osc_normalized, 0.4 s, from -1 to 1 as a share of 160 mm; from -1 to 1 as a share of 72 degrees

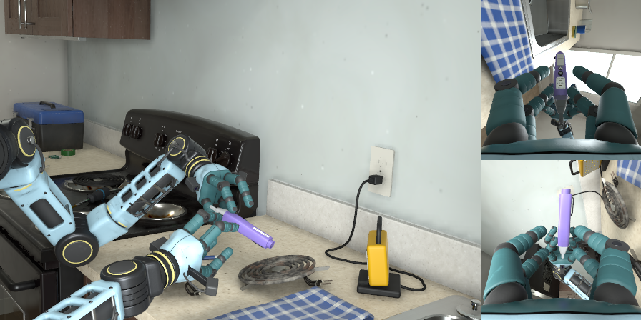R 508 186 177, 49 86 14, -20 27 -94, 37, tips 19 -27 131, 19 26 131, -19 26 131, -19 -26 131. L 519 277 195, 63 -70 -35, 23 -26 94, 30, tips 19 23 131, 19 -23 131, -19 -17 134, -19 17 134. Camera 688 -821 514, -15 97 -19, 99 16 4

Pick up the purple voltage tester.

[0.005, 0.005, -0.005, 0.000, 0.003, -0.001, 0.34, 0.000, 0.000, 0.000, 0.000, 0.000, 0.000, 0.000, 0.000, 0.000, 0.000, 0.000, 0.000, -0.001, -0.002, 0.001, 0.000, 0.000, 0.000, 0.47, 0.000, 0.000, 0.000, 0.000, 0.000, 0.000, 0.000, 0.000, 0.000, 0.000, 0.000, 0.000]
